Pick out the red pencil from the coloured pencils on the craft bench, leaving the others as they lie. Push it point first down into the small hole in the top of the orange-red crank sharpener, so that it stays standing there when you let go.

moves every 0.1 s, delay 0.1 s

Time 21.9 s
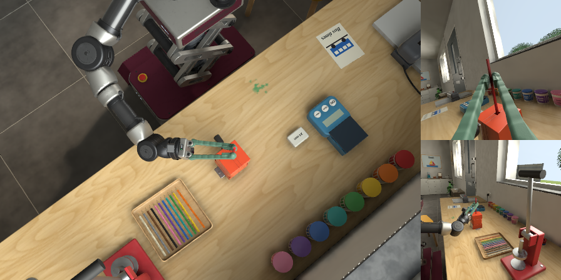C576 R519773305594468489488500401006e414769383

R501503501
R501501501e501495496
hold
hold
R501501501500500501523
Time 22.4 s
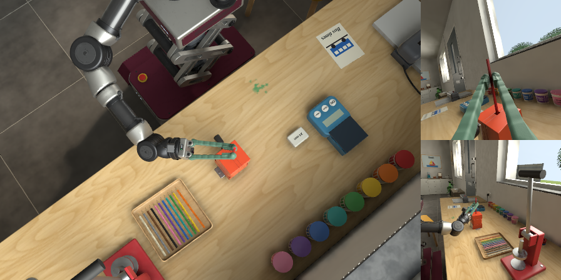C576 R519773305594469489488500401006e414767383

hold
hold
hold
R499498501
R490498502e497494500
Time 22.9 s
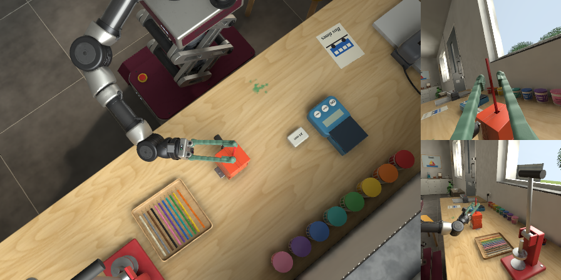C576 R519774305595469489488500401029e413767383

R479497504e491488502
R468494505e486488507
R462493506e484490511
R465491506
R473491505
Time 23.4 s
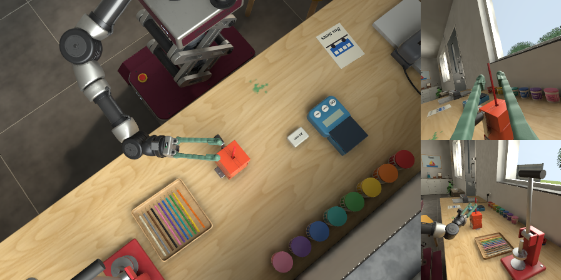C576 R504771307595470488487500401029e404760388

R487495503
R497498502
hold
hold
hold
